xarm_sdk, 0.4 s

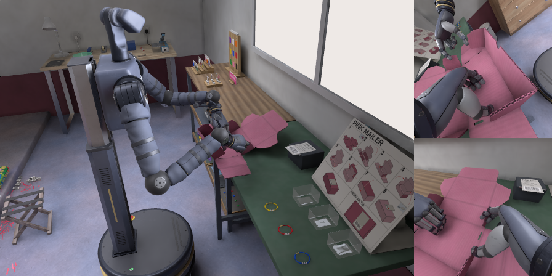R 488 -129 845, -4 62 -79, 100 8 1, 70, tips 15 4 124, 26 89 126, 4 90 125, -10 40 66, -21 39 60. L 458 59 797, 1 0 -100, -4 100 0, 53, tips 16 -12 124, 21 -82 125, 4 -78 125, -12 -80 122, -28 -82 109. Base. Camera 131 -1385 1601, 16 87 -47, 98 -21 -6
right.set_servo_cartesian([488.4, -129.4, 844.6, 179.3, -38.1, 94.8])
right.set_gripper_position(621)
right.move_thumb(15.0, 4.5, 124.2)
right.move_index(26.4, 89.1, 125.6)
right.move_middle(3.5, 90.2, 125.4)
right.move_ring(-9.6, 40.4, 66.1)
right.move_little(-21.2, 39.3, 59.8)
left.set_servo_cartesian([457.9, 59.1, 796.7, -179.8, 0.3, -177.7])
left.set_gripper_position(467)
left.move_thumb(16.3, -12.3, 123.8)
left.move_index(21.2, -82.1, 124.8)
left.move_middle(4.0, -78.0, 124.6)
left.move_ring(-12.3, -79.9, 121.6)
left.move_little(-27.8, -81.8, 109.2)
base.move(0.0, 0.0, 0.0)

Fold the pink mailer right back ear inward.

right.set_servo_cartesian([500.2, -84.6, 821.8, 180.4, -38.5, 94.8])
right.set_gripper_position(608)
right.move_thumb(15.5, 4.2, 124.2)
right.move_index(23.8, 89.7, 125.5)
right.move_middle(8.5, 85.3, 126.2)
right.move_ring(-9.7, 39.7, 65.8)
right.move_little(-20.6, 39.3, 59.2)
left.set_servo_cartesian([457.1, 61.3, 779.3, -180.2, -0.2, -177.9])
left.set_gripper_position(330)
left.move_thumb(15.3, -25.3, 122.8)
left.move_index(21.2, -76.2, 124.9)
left.move_middle(4.0, -77.0, 124.9)
left.move_ring(-12.3, -80.1, 121.6)
left.move_little(-27.7, -82.0, 109.3)
